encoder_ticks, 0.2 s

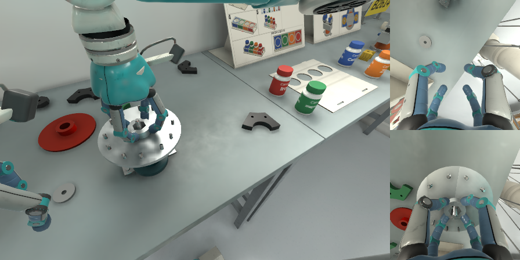R joints 58 24 -67 99 -118 94 120, 383 -55 111, 0 0 -100, -78 63 -1, 31, tips 0 -22 122, 23 0 122, 0 22 122, -23 0 122. L joints 77 39 -93 128 -110 75 2, 281 113 129, 0 0 -100, -25 -97 0, 50, tips 0 31 123, 32 0 123, 0 -32 123, -31 0 123. Torso joints 587. Base. Head -29 47. Camera 146 -38 331, 60 -33 -73, -48 -88 0
2710,2318,1289,3175,706,3121,3410,31,0,-22,122,23,0,122,0,22,122,-23,0,122,2920,2492,990,3499,802,2902,2072,50,0,31,123,32,0,123,0,-32,123,-31,0,123,587,0,0,2048,1722,2582

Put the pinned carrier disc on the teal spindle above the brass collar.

2705,2315,1283,3168,699,3113,3407,16,0,-10,116,0,0,111,0,0,111,0,0,111,2920,2493,990,3500,801,2902,2073,50,0,31,123,32,0,123,0,-31,123,-32,0,123,587,0,0,2048,1721,2582
